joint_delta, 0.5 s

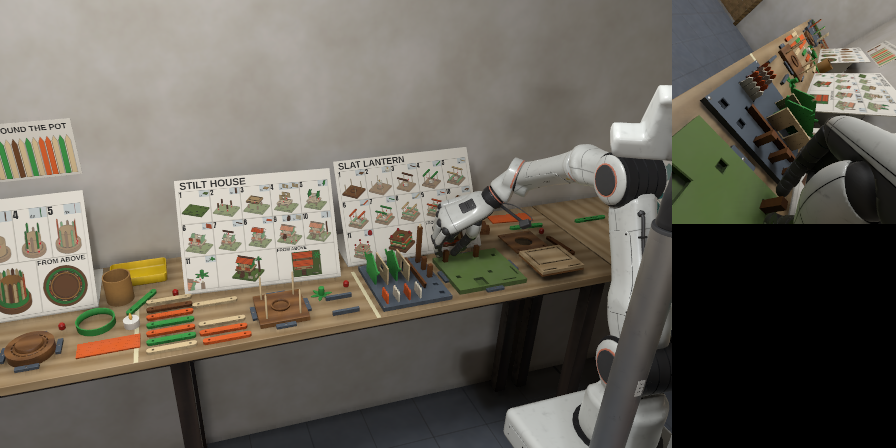R joints 5 17 101 34 66 -146, 659 96 48, 36 4 -93, 4 100 5, 9, tips 21 44 176, 22 89 178, 9 60 101, -14 59 89, -30 55 81. Torso joints 312. Base. Camera -592 793 871, 85 -25 -46, -29 -96 -1

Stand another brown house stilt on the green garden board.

R479465499468515543501t500500500i500500500m499501504r500500504l501501503 B500500500
